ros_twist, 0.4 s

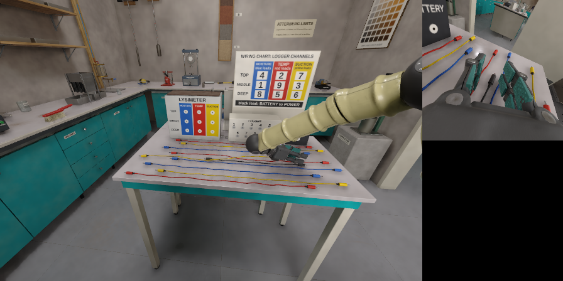R 806 -331 905, 22 -92 -34, -97 -23 0, 40. Base. Camera 141 9 1318, 88 9 -47, 10 -99 0

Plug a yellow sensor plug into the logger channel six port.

twist: {linear: {x: -0.015, y: -0.027, z: -0.036}, angular: {x: 0.00, y: 0.00, z: 0.00}}
gripper: {position: 0.028}
cmd_vel: {linear: {x: 0.000, y: 0.000}, angular: {z: 0.000}}
